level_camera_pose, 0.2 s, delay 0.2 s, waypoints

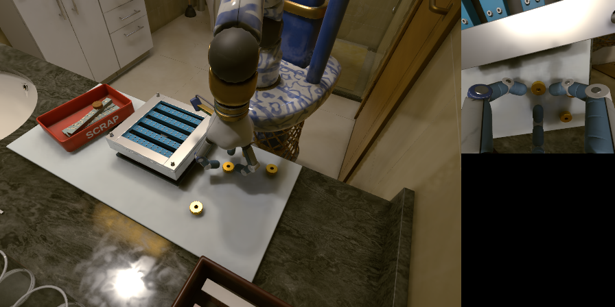R 13 446 344, 0 100 0, 94 0 33, 38, tips 0 -28 133, 24 14 133, -23 13 132. Camera 481, 3 77 64, 100 -4 0
R503611336500600500594500533038t500500500i500500500m500500500

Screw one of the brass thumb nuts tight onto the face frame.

R503613336500600499595500532039
